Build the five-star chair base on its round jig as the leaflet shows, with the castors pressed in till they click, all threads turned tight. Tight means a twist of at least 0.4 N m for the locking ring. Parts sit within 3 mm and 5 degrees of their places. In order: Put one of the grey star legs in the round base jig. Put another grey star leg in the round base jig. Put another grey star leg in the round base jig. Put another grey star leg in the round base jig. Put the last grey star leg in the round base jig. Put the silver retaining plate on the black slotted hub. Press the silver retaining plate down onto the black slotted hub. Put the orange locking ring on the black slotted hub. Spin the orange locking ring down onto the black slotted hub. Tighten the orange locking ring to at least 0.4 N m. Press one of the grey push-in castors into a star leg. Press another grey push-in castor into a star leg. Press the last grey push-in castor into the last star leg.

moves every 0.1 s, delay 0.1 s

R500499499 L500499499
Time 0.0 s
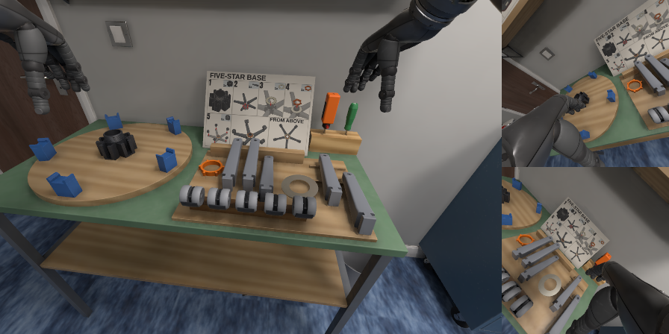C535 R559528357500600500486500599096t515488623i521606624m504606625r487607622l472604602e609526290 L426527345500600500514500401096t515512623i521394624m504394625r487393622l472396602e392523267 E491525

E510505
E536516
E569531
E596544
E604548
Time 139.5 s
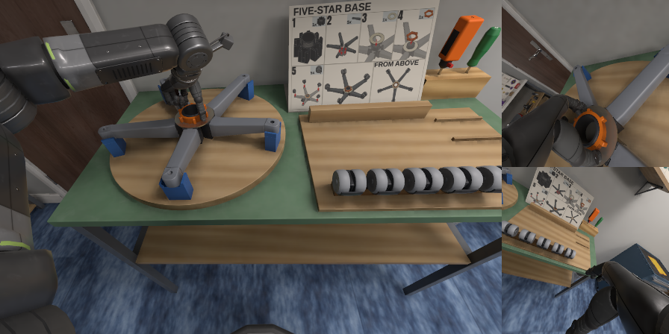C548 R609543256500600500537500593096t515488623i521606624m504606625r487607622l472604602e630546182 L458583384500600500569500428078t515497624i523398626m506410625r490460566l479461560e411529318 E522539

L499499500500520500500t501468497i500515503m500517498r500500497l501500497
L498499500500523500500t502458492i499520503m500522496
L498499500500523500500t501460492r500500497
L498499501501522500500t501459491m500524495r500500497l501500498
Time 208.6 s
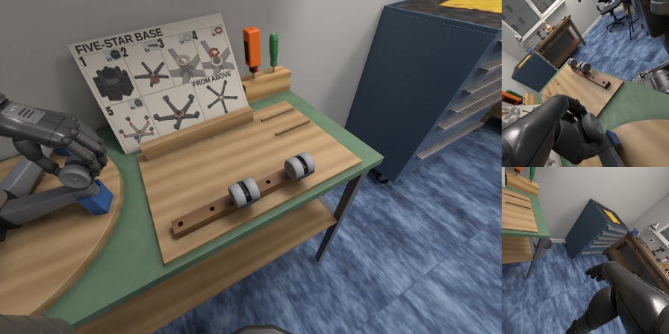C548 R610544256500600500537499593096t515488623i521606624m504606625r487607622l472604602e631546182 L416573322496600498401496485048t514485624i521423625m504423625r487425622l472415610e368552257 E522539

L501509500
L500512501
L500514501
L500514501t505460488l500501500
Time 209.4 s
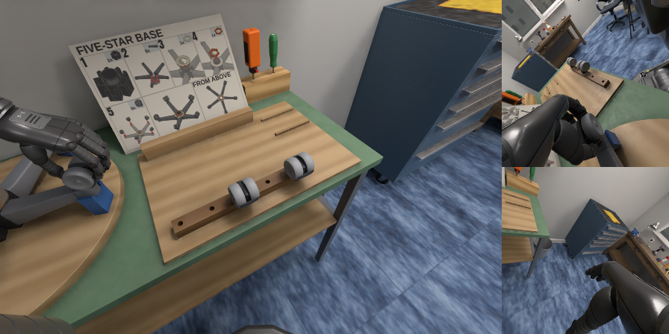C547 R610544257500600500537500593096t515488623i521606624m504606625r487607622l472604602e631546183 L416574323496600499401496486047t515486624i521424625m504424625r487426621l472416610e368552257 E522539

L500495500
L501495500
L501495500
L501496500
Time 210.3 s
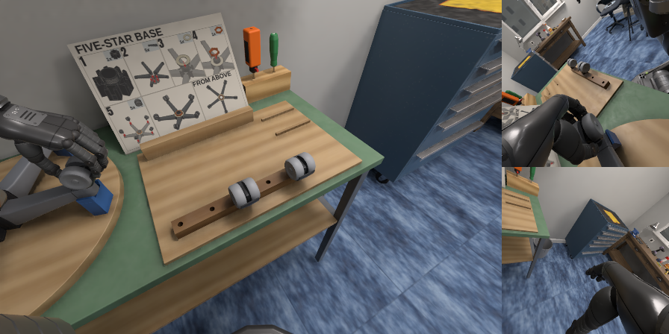C548 R610544256500600500537499593096t515488623i521606624m504606625r487607622l472604602e631546182 L416573322498600498401498486047t515486624i521424625m505424625r488426622l472416610e368552257 E522539

hold
L501499500500500500500
hold
hold
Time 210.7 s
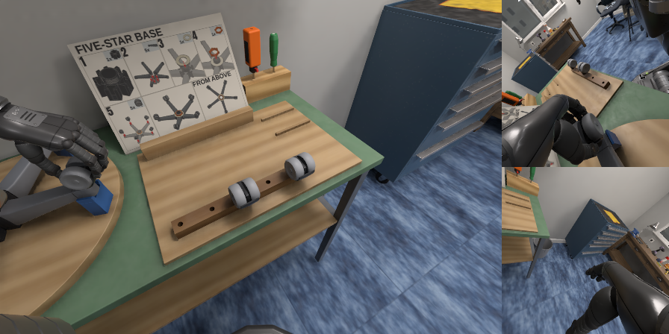C548 R610544256500600500537499593096t515488623i521606624m504606625r487607622l472604602e631546182 L416573322498600498401498486047t515486624i521424625m505424625r488426622l472416610e368552257 E522539

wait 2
L501498500500500501500t501479496i500511498m500507498r500503500
L501497500500500502500t500499500i500501500m500501500r500501500
Lt500501500i500499500m500499500r500499500l500499500
Lt500501500i500498500m500498500r500498500l500498500
Lt500501500i500498500m500498500r500497500l500497500
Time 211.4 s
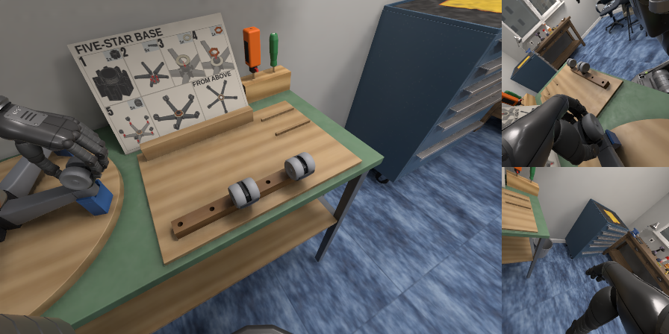C548 R610544256500600500537500593096t515488623i521606624m504606625r487607622l472604602e631546182 L416573322497600498401496486052t515489624i521422625m504422625r487425622l472416610e368552257 E522539

Lt500502500i500498500m500497500r500497500l500497500
Lt500507500i500492500m500492500r500491500l501496499
Lt500510500i500486500m500488500r500487500l500491497
Lt500507500i500490500m500491500l500491497
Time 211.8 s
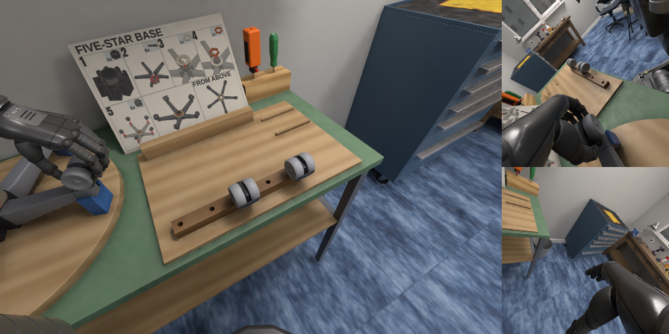C548 R610544256500600500537499593096t515488623i521606624m504606625r487607622l472604602e631546182 L416573322497600498401496486062t515493625i521416625m504416625r487418622l472411609e368552257 E522539

Lt500502500i500497500l500495498
Ll501500500
Ll500502501
Ll500502501
L501499501
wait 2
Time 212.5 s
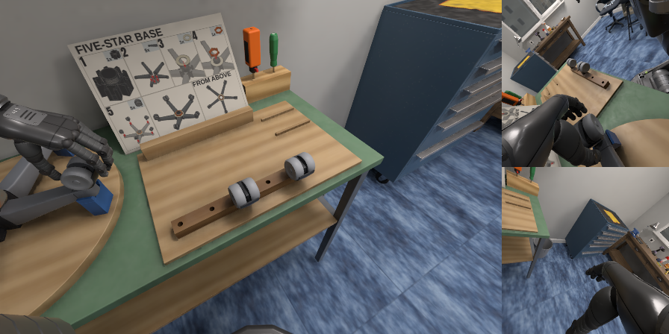C548 R610544256500600500537499593096t515488623i521606624m504606625r487607622l472604602e631546182 L416572322496600498401496486072t515497625i521410625m504409625r487410622l473407608e368552257 E522539

L500492500
L500478500
L509468501500502500500
L525466503500507501500
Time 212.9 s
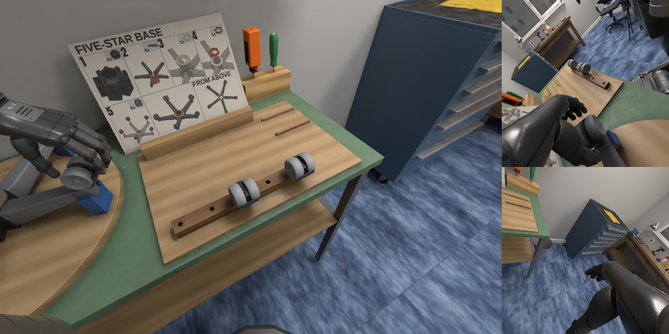C548 R610544256500600500537499593096t515488623i521606624m504606625r487607622l472604602e631546182 L416568322497600498401496486072t515497625i521410625m504409625r487410622l473408608e368551261 E522539

L542477505500513501500
L554493507500517500500
L559506508499519500500
L562511508499520500500
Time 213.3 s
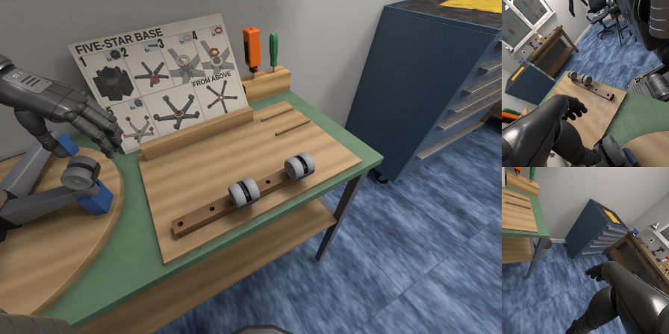C548 R610544256500600500537499593096t515488623i521606624m504606625r487607622l472604602e631546182 L432561324496600499400496503072t515497625i521410625m504409625r487410622l473408608e372549277 E522539

L563511508500520500500
L562511507501520500500
L561511507501520500500e534498552
L562511507500520499500e539497551
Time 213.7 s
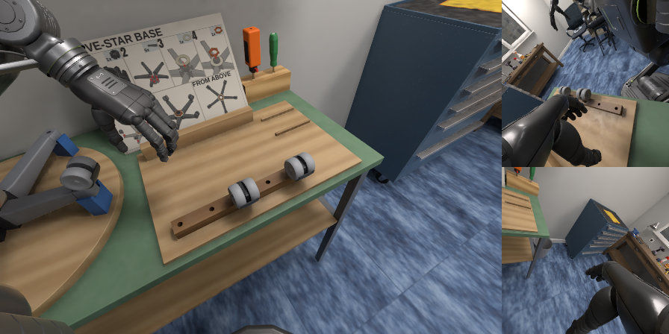C548 R610544256500600500537500593096t515488623i521606624m504606625r487607622l472604602e631546182 L455565327495600500405495530072t515497625i521410625m504409625r487410622l473408608e383549298 E522539

L562510507500520499500
L562511507500520500500
L561510507501520500500
L561511507500520500500
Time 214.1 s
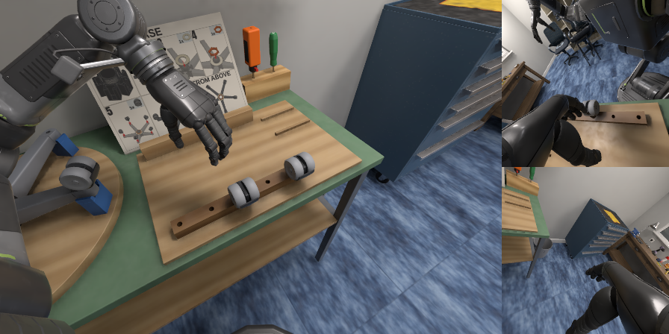C548 R609544256500600500537500593096t515488623i521606624m504606625r487607622l472604602e631546182 L479569329495600501416495554072t515497625i521410625m504409625r487410622l473408608e402549316 E522539

L560510507500520499500e561500534
L560511506500520499500e564500529
L561510506501520499500e567499524
L560511506501520500500e569501518
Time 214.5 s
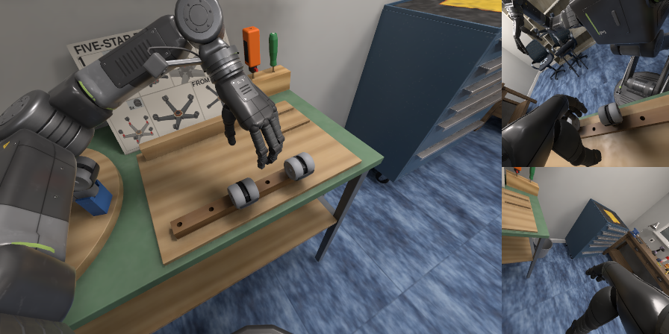C548 R609544256500600500537500593096t515488623i521606624m504606625r487607622l472604602e630546182 L503574332496600502434495575072t515497625i521410625m504409625r487410622l473408608e427549328 E522539

L554509506501518500500e564500512
L541507504501514500500e551499506
L526504502501509499500
L511501501
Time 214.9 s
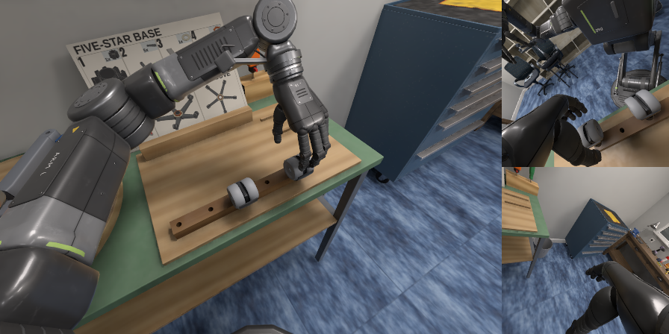C548 R609544256500600500537500593096t515488623i521606624m504606625r487607622l472604602e630546182 L522577334496600504452495587072t515497625i521410625m504409625r487410622l473408608e447549331 E522539

hold
L498499500
hold
hold
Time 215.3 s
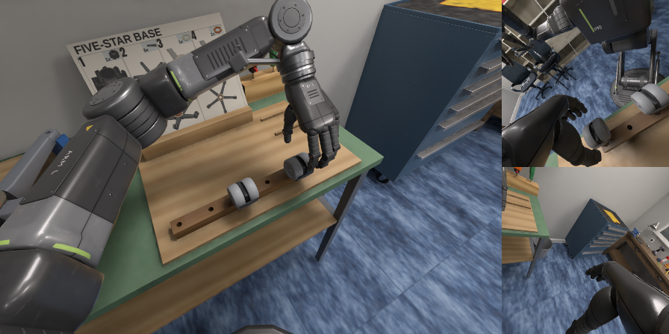C548 R609544256500600500537500593096t515488623i521606624m504606625r487607622l472604602e630546182 L524578334497600504453495588072t515497625i521410625m504409625r487410622l473408608e448549331 E522539

hold
L498498499
L497498499
hold
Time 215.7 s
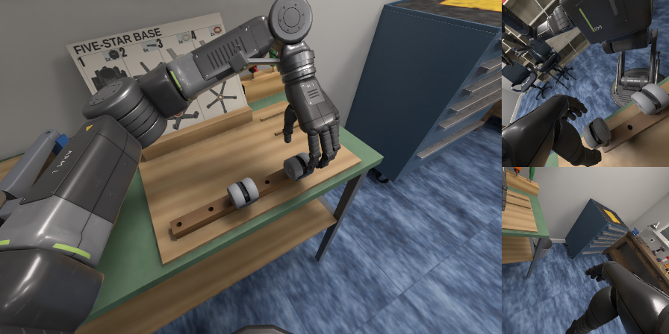C548 R609544256500600500537500593096t515488623i521606624m504606625r487607622l472604602e630546182 L524578334497600504453495588072t515497625i521410625m504409625r487410622l473408608e448549331 E522539

L498499499
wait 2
L498506499
L497514499500500499500
L497521499
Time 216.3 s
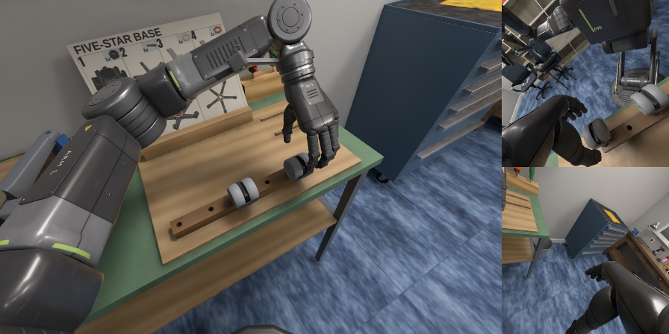C548 R609544256500600500537500593096t515488623i521606624m504606625r487607622l472604602e630546182 L523579334497600504453495588072t515497625i521410625m504409625r487410622l473408608e447550331 E522539

L498522500
L498520500
L499516499
L499509499
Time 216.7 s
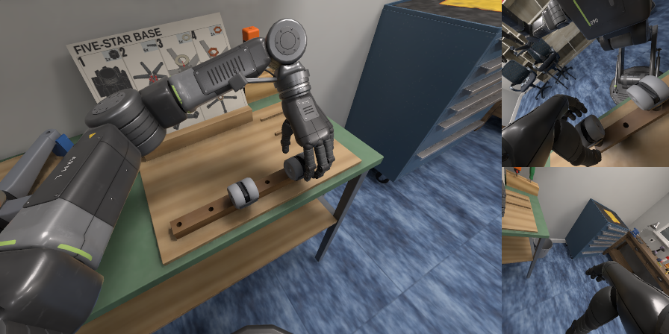C548 R609544256500600500537500593096t515488623i521606624m504606625r487607622l472604602e630546182 L523587334497600504453495588072t515497625i521410625m504409625r487410622l473408608e446555331 E522539

hold
hold
hold
Lt500496500i500505500m500505500r500504500l500505501
hold
